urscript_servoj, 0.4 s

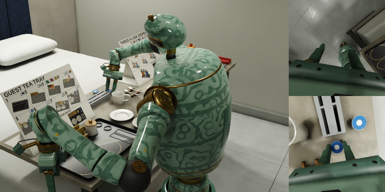R joints 102 55 -119 55 -72 76 -111, 576 -462 25, 8 33 -94, 97 -24 0, 35. L joints -34 75 68 113 149 -148 93, 329 532 197, 0 0 -100, 38 -93 0, 70. Torso joints 243. Base. Camera -199 1261 903, 28 -85 -44, -95 -31 0
servoj([1.7841, 0.9653, -2.0792, 0.9620, -1.2616, 1.3327, -1.9287]) # right
rq_move(175) # right
servoj([-0.5994, 1.3041, 1.1869, 1.9807, 2.5983, -2.5895, 1.6189]) # left
rq_move(93) # left
set_torso([0.243])
set_base([0.000, 0.000, 0.0000])

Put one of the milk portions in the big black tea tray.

servoj([1.9345, 0.9959, -2.1517, 1.0797, -1.2965, 1.3838, -1.8957]) # right
rq_move(198) # right
servoj([-0.6013, 1.3046, 1.1914, 1.9800, 2.6023, -2.5926, 1.6209]) # left
set_torso([0.242])
set_base([0.000, 0.000, 0.0002])
